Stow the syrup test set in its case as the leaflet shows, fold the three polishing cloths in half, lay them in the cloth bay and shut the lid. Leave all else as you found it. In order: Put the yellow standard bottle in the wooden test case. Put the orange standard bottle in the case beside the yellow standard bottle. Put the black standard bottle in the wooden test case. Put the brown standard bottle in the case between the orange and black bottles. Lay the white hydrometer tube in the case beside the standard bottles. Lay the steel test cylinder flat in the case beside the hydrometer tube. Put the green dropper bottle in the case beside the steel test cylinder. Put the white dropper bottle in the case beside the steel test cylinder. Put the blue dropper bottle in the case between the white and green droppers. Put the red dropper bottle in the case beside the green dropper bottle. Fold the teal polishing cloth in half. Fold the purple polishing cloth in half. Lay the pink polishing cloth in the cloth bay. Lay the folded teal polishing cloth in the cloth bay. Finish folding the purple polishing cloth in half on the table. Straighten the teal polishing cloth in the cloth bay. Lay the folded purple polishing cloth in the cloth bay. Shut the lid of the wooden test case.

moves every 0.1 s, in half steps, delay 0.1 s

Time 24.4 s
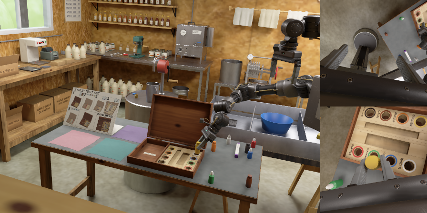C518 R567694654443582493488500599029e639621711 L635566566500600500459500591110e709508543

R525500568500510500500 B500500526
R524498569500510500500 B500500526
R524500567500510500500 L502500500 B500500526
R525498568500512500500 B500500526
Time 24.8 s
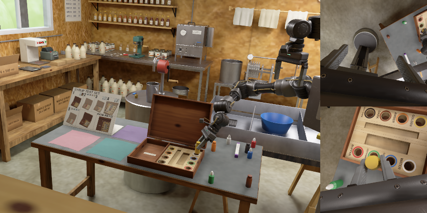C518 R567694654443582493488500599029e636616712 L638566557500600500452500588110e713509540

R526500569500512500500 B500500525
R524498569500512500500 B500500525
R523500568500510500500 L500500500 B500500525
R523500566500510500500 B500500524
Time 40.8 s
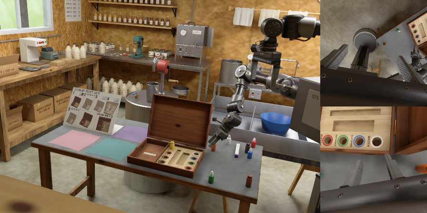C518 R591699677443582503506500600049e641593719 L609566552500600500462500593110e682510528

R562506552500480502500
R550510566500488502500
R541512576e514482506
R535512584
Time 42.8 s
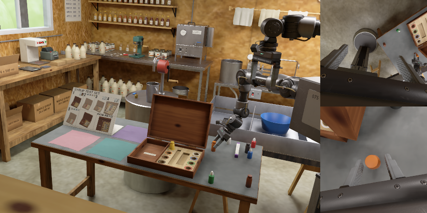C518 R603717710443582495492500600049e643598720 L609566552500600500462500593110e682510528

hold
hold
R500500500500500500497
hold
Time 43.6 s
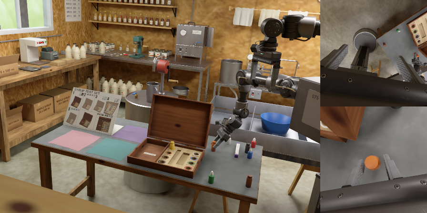C518 R602718710443582495492500600041e643598720 L609566552500600500462500593110e682510528

R500500500500500500497
hold
R500500500500500500497
hold
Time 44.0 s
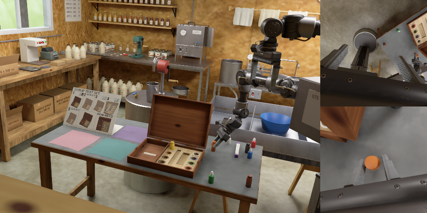C518 R602718710443582495492500600038e643598720 L609566552500600500462500593110e682510528

R500498500500500500497
hold
R502500498500500500497
hold
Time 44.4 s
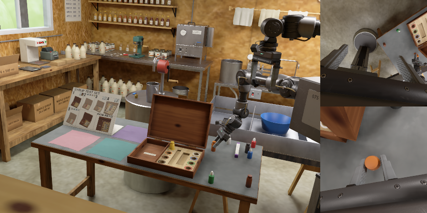C518 R602718710443582495492500600030e643598720 L609566552500600500462500593110e682510528

R502500498500500500497
R500500500
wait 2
R502496500
R502490500
R506480500
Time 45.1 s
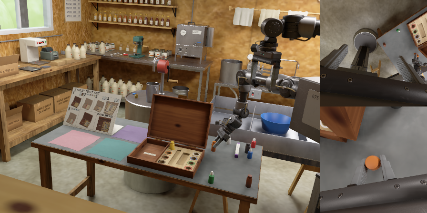C518 R602718710443582495492500600029e643598720 L609566552500600500462500593110e682510528

R508472498
R512462494
R514456488
R516452474
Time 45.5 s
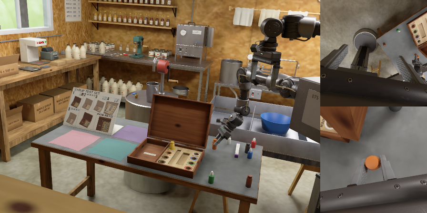C518 R604713710443582495492500600029e644593721 L609566552500600500462500593110e682510528

R516452458
R510454440500502500500
R501458428500504500500
R487468418500506500500
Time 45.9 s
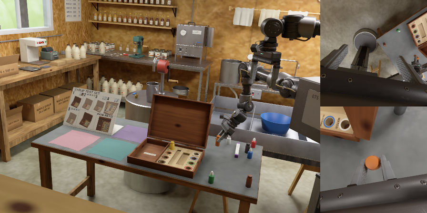C518 R607703703443582496492500600029e645585721 L609566552500600500462500593110e682510528

R477478416500510500500
R465488416498512500500
R457494416498516500500
R447496422498518500500
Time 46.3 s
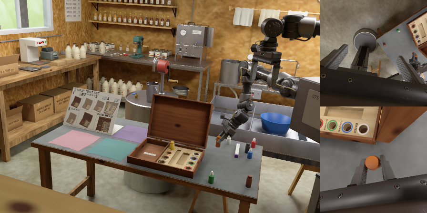C518 R603698686443582499499500600029e644586721 L609566552500600500462500593110e682510528

R440498432500518500500
R430500448500520500500
R422500463500524500500
R414502481500528500500
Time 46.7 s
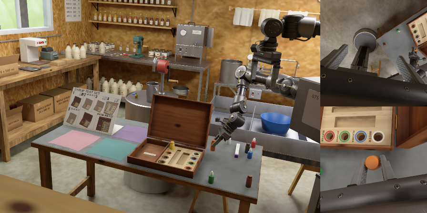C518 R591698673443582506511500599029e640596719 L609566552500600500462500593110e682510528

R408504493500530500500
R404506499502532498500
R404506499502530498500
R408506499500528500500e442550446
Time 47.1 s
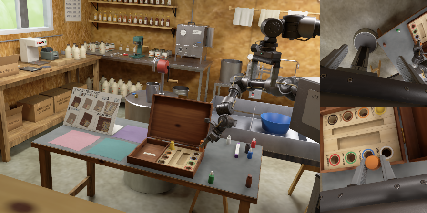C518 R573699670445582517531501595029e631608712 L609566552500600500462500593110e682510528

R414508503500526500500
R422508507502520500500
R430510510502514498500
R438512514500508500500
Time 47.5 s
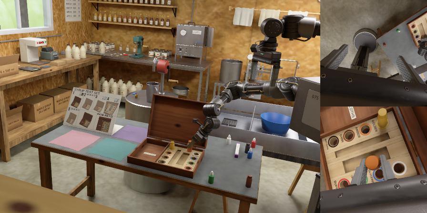C518 R557700670449582526546501589029e621617703 L609566552500600500462500593110e682510528

R444512516500504500500
R448512518
R450512518
R456510516
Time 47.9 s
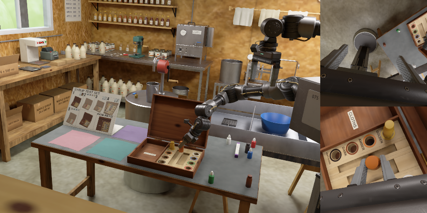C518 R544703673451582529550500586029e616620698 L609566552500600500462500593110e682510528

R464508512
R476504508
R486502504
R494500504
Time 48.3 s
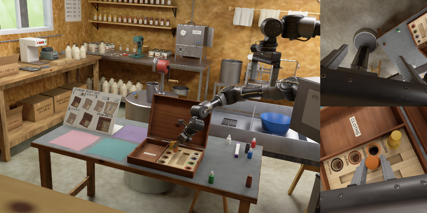C518 R535705676451582529550500586029e614622694 L609566552500600500462500593110e682510528

hold
hold
hold
R496500502
R490502506
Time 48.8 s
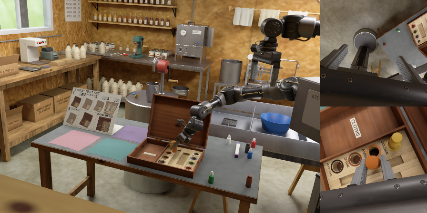C518 R534705677451582529550500586029e614622694 L609566552500600500462500593110e682510528

R482504510
R474504514
R470506516
R472508516
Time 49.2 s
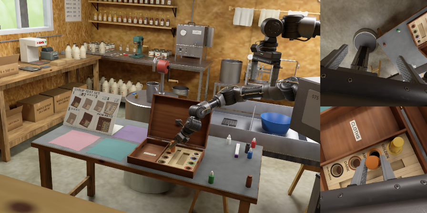C518 R531706679451582529550500586029e613623693 L609566552500600500462500593110e682510528

R480508514
R486506508
R494508504
R498510500
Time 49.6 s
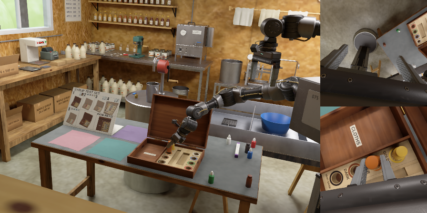C518 R526708681451582529550500586029e611624690 L609566552500600500462500593110e682510528

R500512500
R500516500
R502518500
R502518498
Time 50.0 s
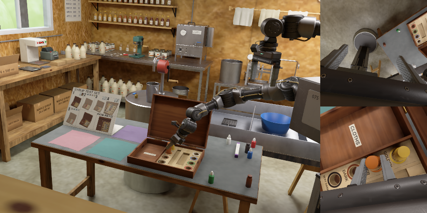C518 R526710681451582529550500586029e611625689 L609566552500600500462500593110e682510528

R502518498
R500516500
R500512500
R500508500
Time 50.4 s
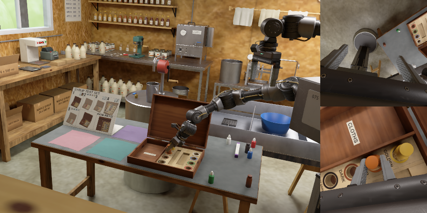C518 R526714681451582529550500586029e611627688 L609566552500600500462500593110e682510528

hold
hold
R500500500500500500513
hold
hold
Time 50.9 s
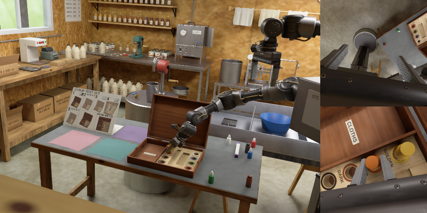C518 R526715681451582529550500586030e611628687 L609566552500600500462500593110e682510528

hold
hold
hold
R502494498
